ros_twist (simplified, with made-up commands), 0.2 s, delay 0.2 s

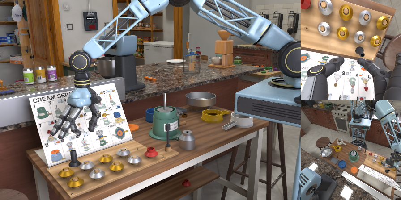R 669 540 143, 0 4 -100, 0 100 4, 38, tips 0 -32 176, 30 125 157, 0 30 178, -30 122 159. Base. Camera -263 1158 573, 65 -71 -28, -74 -67 -3

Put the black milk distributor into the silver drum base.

twist: {linear: {x: 0.007, y: 0.057, z: -0.075}, angular: {x: 0.00, y: 0.00, z: 0.00}}
gripper: {position: 0.039}
thumb: {thumb_x: 0.000, thumb_y: 0.000, thumb_z: 0.000}
index: {index_x: 0.000, index_y: 0.000, index_z: 0.000}
middle: {middle_x: 0.000, middle_y: 0.000, middle_z: 0.000}
ring: {ring_x: 0.000, ring_y: 0.000, ring_z: 0.000}
cmd_vel: {linear: {x: 0.000, y: 0.000}, angular: {z: 0.00}}
